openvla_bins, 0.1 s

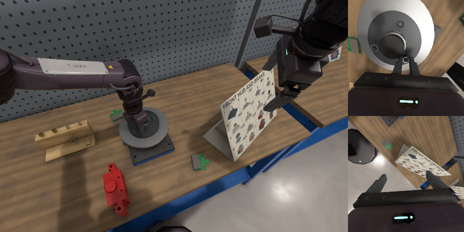R 234 -74 400, 0 38 92, 19 -91 38, 110. L -148 49 702, 0 64 77, 65 59 -48, 18. Base. Head 0 50. Camera 716, 0 -63 -77

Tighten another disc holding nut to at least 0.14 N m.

128 128 128 128 128 128 255 127 128 128 128 128 129 77 128 128 128 128 128
